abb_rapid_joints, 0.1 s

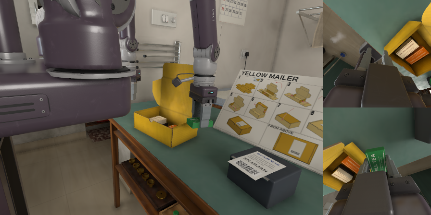R joints -15 27 40 91 -1 21 34, 418 -96 111, 2 0 -100, -31 -95 0, 47. L joints 12 23 28 126 -2 3 26, 313 242 131, 0 0 -100, 59 -81 0, 34. Torso joints 740. Base. Camera -12 -483 328, 55 78 -30, 83 -56 4
T_ROB_R: MoveAbsJ [-14.8,27.1,40.2,90.7,-1.1,21.1,33.6], vmax, fine, tool0;
T_ROB_R: g_MoveTo 47.0;
T_ROB_L: MoveAbsJ [11.8,22.5,28.0,126.1,-2.0,3.1,26.3], vmax, fine, tool0;
T_ROB_L: g_MoveTo 33.9;
Set_torso [739.5];
Set_base [0.0,0.0,0.0];

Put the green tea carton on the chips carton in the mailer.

T_ROB_R: MoveAbsJ [-24.3,29.2,38.8,88.1,0.4,23.2,29.1], vmax, fine, tool0;
T_ROB_R: g_MoveTo 44.6;
T_ROB_L: MoveAbsJ [11.8,22.5,28.0,126.2,-1.9,3.0,26.1], vmax, fine, tool0;
Set_base [-0.1,0.1,0.0];
